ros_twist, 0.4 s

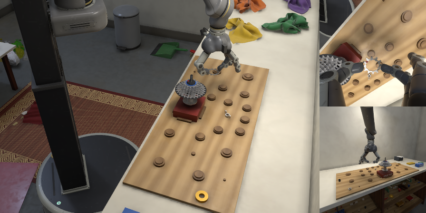R 556 -199 141, 1 0 -100, 99 16 1, 41, tips 0 -34 158, 30 100 173, 0 30 160, -30 100 173. Base. Camera 23 -1267 924, 21 74 -64, 96 -28 -1

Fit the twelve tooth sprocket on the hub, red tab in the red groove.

twist: {linear: {x: -0.166, y: -0.086, z: 0.137}, angular: {x: 0.00, y: -0.01, z: -0.17}}
gripper: {position: 0.027}
thumb: {thumb_x: 0.000, thumb_y: 0.000, thumb_z: 0.000}
index: {index_x: 0.000, index_y: 0.000, index_z: 0.000}
middle: {middle_x: 0.000, middle_y: 0.000, middle_z: 0.000}
ring: {ring_x: 0.000, ring_y: 0.000, ring_z: 0.000}
cmd_vel: {linear: {x: 0.000, y: 0.000}, angular: {z: 0.000}}
